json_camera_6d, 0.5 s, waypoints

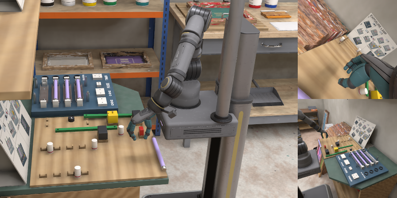R -32 135 1646, -5 89 46, -98 3 -18, 26, tips 13 20 105, 18 59 105, 3 58 105. Base. Camera 969, 5 -89 -46
{"arm": {"position": [-0.032, 0.135, 1.646], "rotation": [0.174, 0.462, -0.869, -0.983, 0.034, -0.179], "gripper": 0.026, "thumb": [0.013, 0.020, 0.105], "index": [0.018, 0.059, 0.105], "middle": [0.003, 0.058, 0.105]}, "base": [0.000, 0.000, 0.000]}

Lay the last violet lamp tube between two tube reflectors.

{"arm": {"position": [0.036, 0.155, 1.665], "rotation": [0.174, 0.463, -0.869, -0.983, 0.037, -0.177], "gripper": 0.026, "thumb": [0.013, 0.020, 0.105], "index": [0.018, 0.058, 0.105], "middle": [0.003, 0.058, 0.105]}, "base": [0.000, 0.000, 0.000]}
